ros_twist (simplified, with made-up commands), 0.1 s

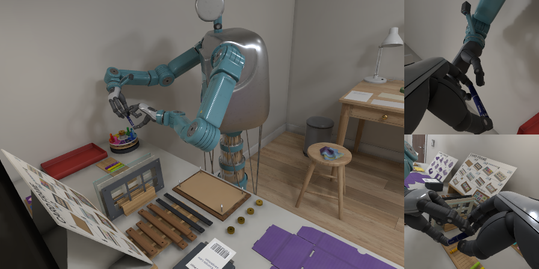R 494 86 1064, -40 33 -85, 28 93 23, 24, tips 15 28 124, 24 67 125, 6 67 125. L 473 99 1039, 87 -14 -48, -41 33 -85, 44, tips 16 -7 125, 15 -87 125, 7 -45 63. Base. Camera 235 1212 1496, -6 -89 -46, -99 11 -8

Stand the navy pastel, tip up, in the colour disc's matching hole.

right_twist: {linear: {x: 0.000, y: 0.000, z: 0.000}, angular: {x: 0.00, y: 0.00, z: 0.00}}
right_gripper: {position: 0.018}
right_thumb: {thumb_x: -0.001, thumb_y: 0.051, thumb_z: 0.000}
right_index: {index_x: 0.000, index_y: -0.049, index_z: 0.000}
right_middle: {middle_x: 0.000, middle_y: -0.055, middle_z: 0.000}
left_twist: {linear: {x: 0.000, y: 0.000, z: 0.000}, angular: {x: 0.00, y: 0.00, z: 0.00}}
left_gripper: {position: 0.028}
left_thumb: {thumb_x: 0.000, thumb_y: 0.000, thumb_z: 0.000}
left_index: {index_x: 0.000, index_y: 0.000, index_z: 0.000}
left_middle: {middle_x: 0.000, middle_y: 0.000, middle_z: 0.000}
cmd_vel: {linear: {x: 0.000, y: 0.000}, angular: {z: 0.00}}
